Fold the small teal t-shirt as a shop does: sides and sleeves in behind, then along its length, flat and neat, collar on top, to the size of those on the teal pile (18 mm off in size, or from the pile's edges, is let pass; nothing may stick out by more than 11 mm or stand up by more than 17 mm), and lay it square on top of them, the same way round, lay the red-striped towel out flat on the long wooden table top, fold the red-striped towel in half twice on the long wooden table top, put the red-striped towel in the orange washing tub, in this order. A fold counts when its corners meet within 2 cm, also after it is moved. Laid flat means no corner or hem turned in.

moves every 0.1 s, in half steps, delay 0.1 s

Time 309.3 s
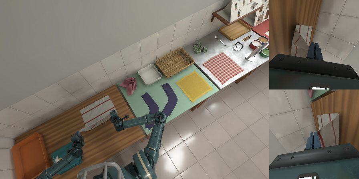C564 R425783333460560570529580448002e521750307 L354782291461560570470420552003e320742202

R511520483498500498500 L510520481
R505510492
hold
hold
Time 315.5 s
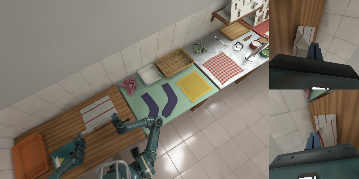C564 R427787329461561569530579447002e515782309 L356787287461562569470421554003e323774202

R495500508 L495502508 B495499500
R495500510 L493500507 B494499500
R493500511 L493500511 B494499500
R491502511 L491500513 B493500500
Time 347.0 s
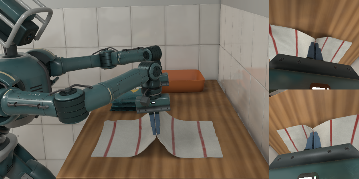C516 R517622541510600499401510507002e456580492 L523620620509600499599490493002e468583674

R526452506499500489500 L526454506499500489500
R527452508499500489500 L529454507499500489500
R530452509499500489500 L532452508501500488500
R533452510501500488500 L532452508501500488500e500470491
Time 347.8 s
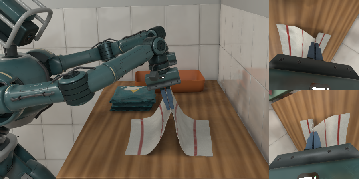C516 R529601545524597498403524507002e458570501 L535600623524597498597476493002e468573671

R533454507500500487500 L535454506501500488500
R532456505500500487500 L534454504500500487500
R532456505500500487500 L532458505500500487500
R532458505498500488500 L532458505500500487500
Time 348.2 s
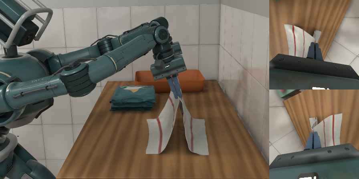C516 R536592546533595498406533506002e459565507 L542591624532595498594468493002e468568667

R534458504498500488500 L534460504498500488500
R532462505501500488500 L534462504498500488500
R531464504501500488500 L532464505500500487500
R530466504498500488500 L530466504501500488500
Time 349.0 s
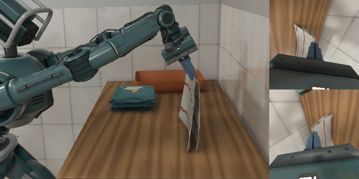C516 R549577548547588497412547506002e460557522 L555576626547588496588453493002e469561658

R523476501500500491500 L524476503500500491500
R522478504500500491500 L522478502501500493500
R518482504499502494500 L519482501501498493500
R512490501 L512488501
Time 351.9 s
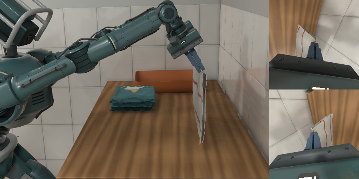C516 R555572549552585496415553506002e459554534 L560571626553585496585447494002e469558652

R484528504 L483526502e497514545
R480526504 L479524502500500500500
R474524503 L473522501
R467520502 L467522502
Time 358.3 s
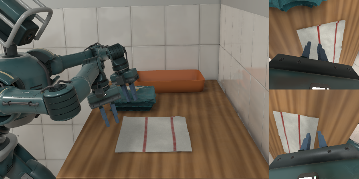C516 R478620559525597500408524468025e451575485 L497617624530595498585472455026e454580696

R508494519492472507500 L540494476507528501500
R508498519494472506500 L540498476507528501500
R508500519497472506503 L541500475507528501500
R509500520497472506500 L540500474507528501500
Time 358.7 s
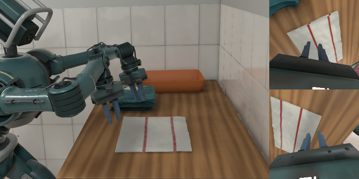C516 R480619563520598500416517449025e454574490 L506616619528596498574476437026e459579689

R509500520497472506504 L539500475507528501503
R508500523498472505500 L537500476507526501500
R508502523498472505500 L537500476507526501500
R509502525497472504500 L538502473506526499500
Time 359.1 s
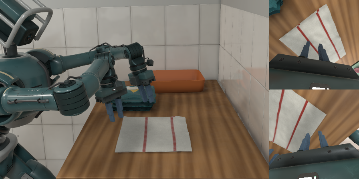C516 R482619568516599502427513432029e456574494 L514616614527596497560481422029e464578681

R509502525497474504500 L536502474506526499500
R507502526498474505500 L533502473507524501500
R507502526498476505503 L533502473507524501500
R508502527497476504500 L533502473504524500503
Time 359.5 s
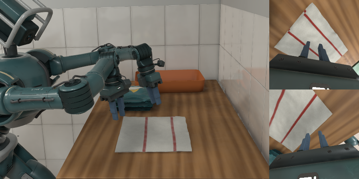C516 R483619573512599502442509419029e458575499 L521617608526597497545486412029e468578673

R508502527497476504500 L534504475504524500500
R510502527498476505500 L532504476505522502500
R510502527498478505500 L531506474507522501500
R508504527499478503500 L529504473506522499500
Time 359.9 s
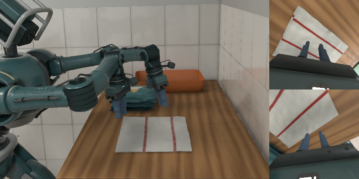C516 R485620579508600502456506410032e461575505 L528617603524597497529490405032e471578665

R508504527499478503500 L530504475504522500500
R508504527497480504503 L528506476504520500500
R507504526497480504500 L528508476504518500503
R507506526497480504500 L526506477504518500500
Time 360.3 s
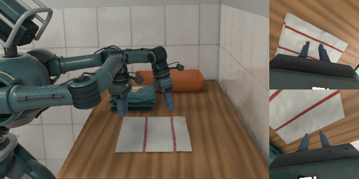C516 R487620585505600502471503404035e463576512 L534619597524597497514494401032e473578656

R509506525499482503500 L523506476505518502500
R507506526499482503500 L523506476504518500500
R506506524499484503500 L524506478504518500500
R506506524497484504500 L523508479504516500500
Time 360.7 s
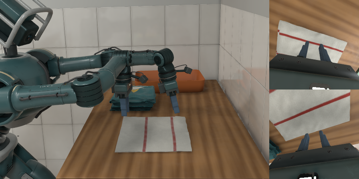C516 R489622590502600501484502401035e464576518 L540620592523597498501497400035e473578646

R507506521499484503500 L519508481504514500500
R505504513 L512504489
hold
R500498500500500500500
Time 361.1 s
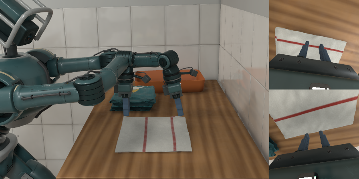C516 R490623593500600501493501400035e465577523 L543621589522597498493500400035e473578638

L500500500
R500500500 L500502500
R500510500 L500510500
R499522498 L502520499
R496532497 L502530499
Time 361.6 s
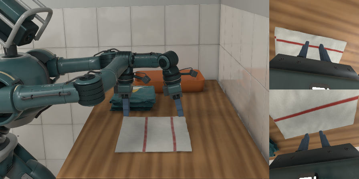C516 R490624594500600501493501400035e465577523 L543622589523597498493500400035e473578638

R496536497 L502536499501502502500
R495540498498500501500 L500540500e500512500
R495544496e501518497 L499542498499500503500
R495542498e500512496 L502540499
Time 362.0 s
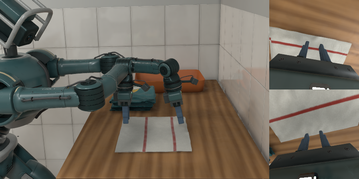C516 R489632593500600500493500400035e465581522 L543630589522598499492500400035e473581637

R496538497e502514495 L502538499
R496534497 L500532500
R496526497 L500524500
R497516499 L500516500
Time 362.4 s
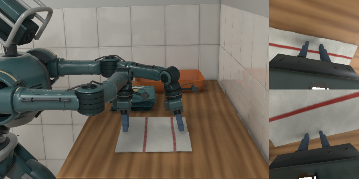C516 R488640592499600500493500400035e465584521 L543638589521598498492500400035e473584637

hold
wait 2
R500502500 L500502500
R500504500 L500504500
R500506500 L502506499
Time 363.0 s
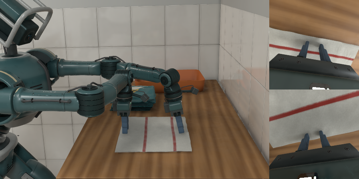C516 R488641592500600500493500400035e465586521 L544639589521598498492500400035e473586637

R500508500 L502506499
R500508500 L502508499
R500508500 L501508502
R500506500 L501506502
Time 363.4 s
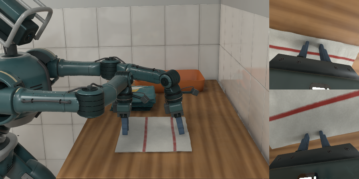C516 R488642592500600500493500400035e465586521 L544640589521598498492500400035e473586636

R500508500 L503508501
hold
hold
R500508500498500501496 L501508502500500500496
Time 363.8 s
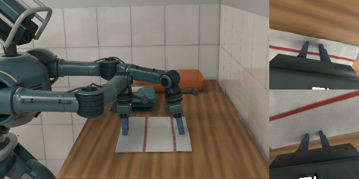C516 R488642592500600500493500400035e465587521 L544640589521598498492500400035e473586636

hold
hold
hold
L502508499501500502500
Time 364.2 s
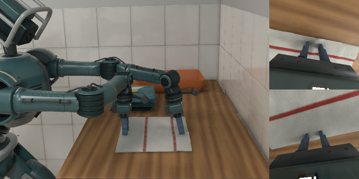C516 R488642592500600500493500400035e465586521 L544640589521598498492500400032e473586636

R500506500
R500506500500500500495 L500508500500500500495
hold
R499508498
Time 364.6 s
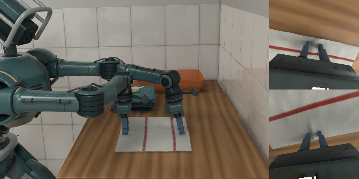C516 R488642593500600500493500400027e465586521 L544640589521598498493500400027e473586636

hold
R499508498499500503495 L501508502501500502495
hold
L502510499
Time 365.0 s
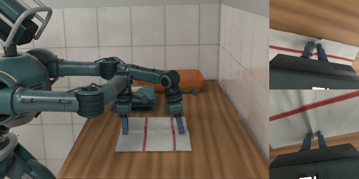C516 R488642593500600500493500400022e465586521 L544640589521598498493500400022e473586636

R500506500500500500500
R502506499500500500495 L500508500500500500495
R501508497
hold
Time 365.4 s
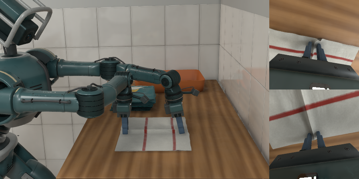C516 R488642593500600500493500400018e465587521 L544640589521598498493500400018e473586636

hold
R500506500498500501495 L501510502500500500495
hold
R500508500
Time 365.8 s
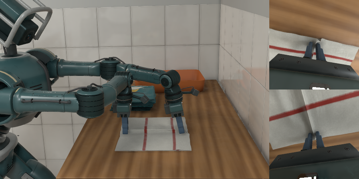C516 R488642592500600500493500400013e465586521 L544640589521598498493500400013e473586636

L500508500
R499508498500500500494 L500508500501500502493
R499508498500500500494 L500510500501500502493
R501508497500500500495
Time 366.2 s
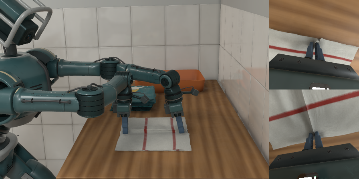C516 R488642593500600500493500400005e465586521 L544640589521598498493500400004e473586636

L500508500500500500495
hold
hold
hold
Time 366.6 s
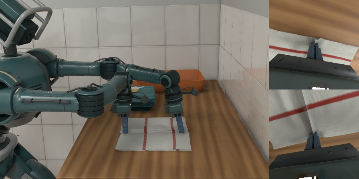C516 R488642593500600500493500400002e465586521 L544640589521598498493500400002e473586636

R501506497 L502510499
hold
R501508497 L500508500
hold
hold
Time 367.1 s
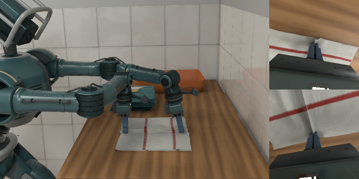C516 R488642593500600500493500400002e465586521 L544640589521598498493500400002e473586636

R501508497498500501500
R499506498 L498508501501502502500
R495506498 L496508500502502504500
R490506499 L489508501501500506500
R484506500 L482508501500500509500
R478506501499500503500 L479508502501500511500
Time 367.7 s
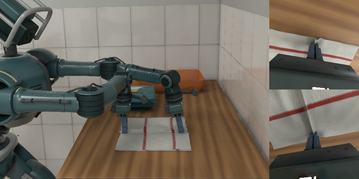C516 R487642593500600500493500400002e465586521 L543640589519598499492500400002e473586636

R476506502 L476510502502500512500
R473506501 L474510503502500512500
R473506501 L470510503501500515500
R473506501 L470510503501500515500
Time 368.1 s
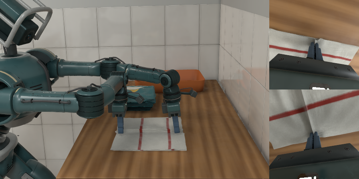C516 R482642593500600500493500400002e465586520 L539640589512599499492500400002e473587637

R473506501 L471510502500500513500
R475506500 L476508502501500511500
R479506500 L479508502501500511500
R487506500 L485508501500500509500
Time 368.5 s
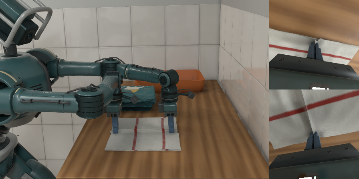C516 R477642593500600500493500400002e464587519 L533641589504600500493500400002e474587638

R491506500498500501511 L489508501501500506511
R493506499
hold
R497504499
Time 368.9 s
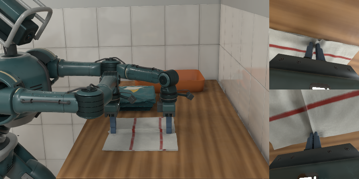C516 R475642593500600499493499400002e465587519 L531641590501600500493500400013e474587638

hold
hold
hold
R500506500
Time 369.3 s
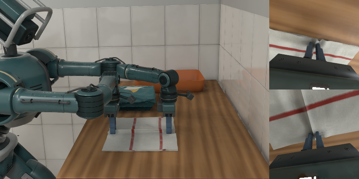C516 R475642593500600499493499400013e465587519 L531641590501600500493500400013e474587638

R500508500501500502506 L498508501501502502506
R500506500 L498506501
hold
hold
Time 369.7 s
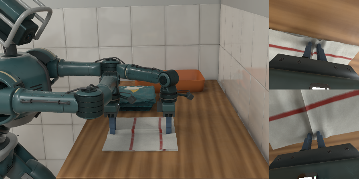C516 R475642593499600500493500400019e464587519 L531641590500600500492500400019e474587638

R500506500500500500506 L500506500500500500506
R500504500
R500504500498500501507 L500508500501500502507
hold
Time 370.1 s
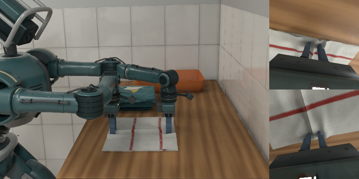C516 R475642593500600500493500400029e464587519 L531641590500600500492500400029e474587638

R500506500500500500505 L499506498501500502505
hold
hold
R500504500 L500506500
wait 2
R500498500 L500500500498500501500
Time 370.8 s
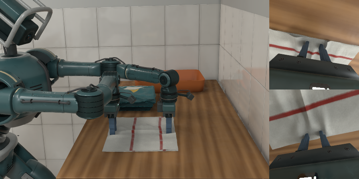C516 R475642593500600500493500400035e464587519 L531641590500600500492500400035e473587637

R500492500500500500515 L500494500498498501515
R500492500 L500492500
R500494500500500500530 L500492500500500500525
hold
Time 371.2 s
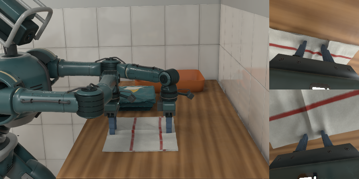C516 R475641593500600500493500400050e465586519 L531640590499600500493500400054e474587638

L500500500
hold
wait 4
R498502501 L500502500
R498506501 L500506500
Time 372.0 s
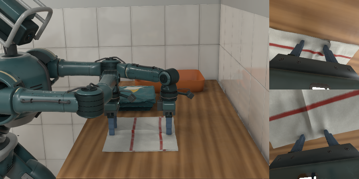C516 R475641593500600500493500400066e465586519 L531639590499600500493500400066e474587638

R500510500 L500510500
R500510500 L500512500
R499510498 L500512500
R499510498 L500512500
